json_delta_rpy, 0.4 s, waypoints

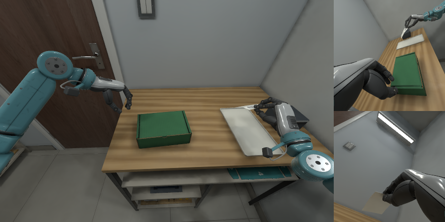R 541 -367 182, 89 11 -43, 45 -19 87, 0, tips 15 40 124, 21 49 125, 4 57 124. L 556 146 187, -9 -17 -98, -62 78 -8, 18, tips 15 -29 125, 21 -62 126, 4 -63 125. Base. Head -2 42. Camera 190 -3 498, 74 -3 -67, -4 -100 0

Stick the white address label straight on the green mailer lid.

{"right": {"position": {"x": 0.8, "y": 95.7, "z": 2.7}, "rotation": {"roll": 0.1, "pitch": 0.0, "yaw": 1.0}, "thumb": {"thumb_x": 2.1, "thumb_y": 6.7, "thumb_z": -2.0}, "index": {"index_x": 0.0, "index_y": -0.5, "index_z": -0.5}, "middle": {"middle_x": 0.0, "middle_y": -0.2, "middle_z": 0.4}}, "left": {"position": {"x": 17.2, "y": -5.0, "z": 5.1}, "rotation": {"roll": 2.4, "pitch": 4.5, "yaw": -12.9}, "grip": 0.16, "thumb": {"thumb_x": 0.0, "thumb_y": -1.9, "thumb_z": 0.1}, "index": {"index_x": 0.0, "index_y": 0.6, "index_z": 0.1}, "middle": {"middle_x": 0.0, "middle_y": 0.9, "middle_z": 0.0}}, "base": {"forward": -0.1, "left": 0.0, "turn_left": 0.0}}
